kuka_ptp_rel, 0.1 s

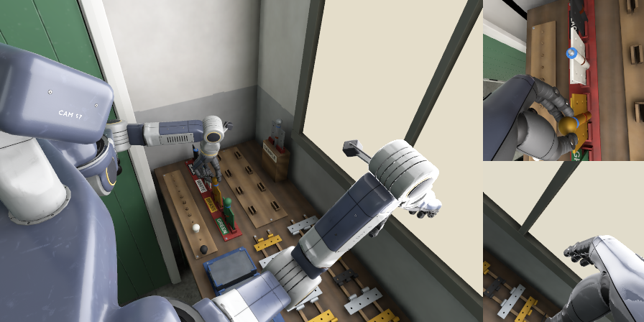R joints -10 68 15 87 -15 -115 -11, 582 -198 1259, 0 0 -100, 100 0 0, 96, tips 15 -12 123, 21 106 124, 4 106 125, -13 107 122, -28 104 102. L joints 65 69 -91 89 61 -99 138, 455 356 989, 17 -37 -91, 37 -83 41, 20, tips 15 -29 124, 24 -63 125, 6 -64 126, -10 -40 65, -21 -39 58. Torso joints 709. Base. Camera 111 -338 1749, 42 63 -66, 83 -55 0

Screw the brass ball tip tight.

L: PTP_REL {A1 0.17, A2 0.16, A3 -0.15, A4 0.02, A5 0.02, A6 0.34, A7 -1.50}
L: GRIP(3.9)
L: SET_ring({ring_x 0.0, ring_y 0.0, ring_z -1.2})
L: SET_little({little_x 0.1, little_y -1.0, little_z -1.2})
